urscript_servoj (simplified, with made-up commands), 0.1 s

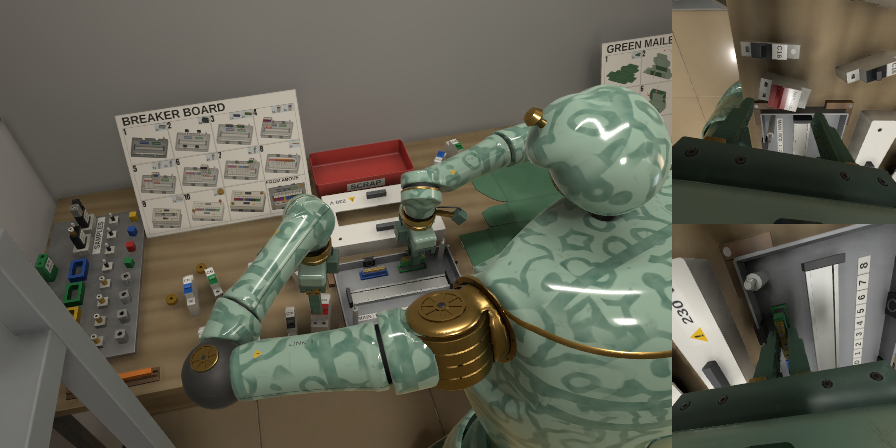R joints 85 6 -93 96 -139 105 -15, 409 43 846, 0 0 -100, -95 31 0, 11. L joints 76 68 -69 128 120 -115 -25, 390 288 917, 0 -1 -100, 85 -52 0, 72. Torso joints 281. Base. Camera -158 508 1761, 60 -30 -74, -49 -87 -5
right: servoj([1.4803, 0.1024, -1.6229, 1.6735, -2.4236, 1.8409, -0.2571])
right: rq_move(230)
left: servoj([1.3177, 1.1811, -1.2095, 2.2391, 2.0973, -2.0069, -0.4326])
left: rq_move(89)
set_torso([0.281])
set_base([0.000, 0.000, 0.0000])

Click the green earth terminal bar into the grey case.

right: servoj([1.4545, 0.1085, -1.6297, 1.6653, -2.4373, 1.8145, -0.2456])
right: rq_move(255)
set_base([0.000, 0.000, -0.0003])
